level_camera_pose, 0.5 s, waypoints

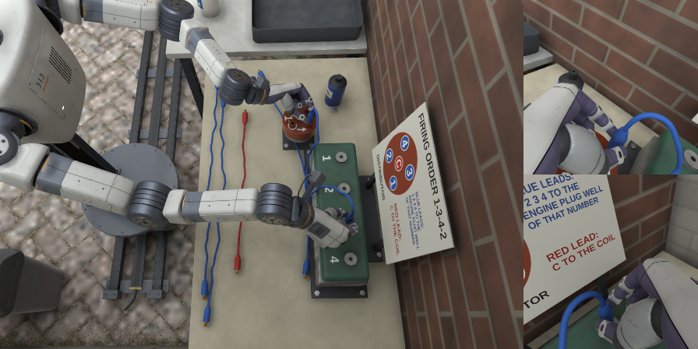R 180 855 212, 55 73 40, 58 0 -81, 4, tips 16 34 124, 16 60 125, 7 45 63, -10 43 56, -22 41 51. L 102 871 510, 63 57 -53, -64 0 -77, 5, tips 16 -32 124, 16 -58 126, 6 -45 63, -10 -43 56, -22 -42 51. Base. Camera 1031, -3 93 36, 100 3 0
R545714303555573540558500419004t500500500i500500500m500500500r500500500l500500500 L526718377563557447436500423005t500500500i500500500m500500500r500500500l500500500 B500500500

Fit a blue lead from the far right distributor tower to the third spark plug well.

R545715303556574537558497419000t504527488i505474488l501499501 L526719377564557448436502423000t503473489i505528486m500501500 B500499500
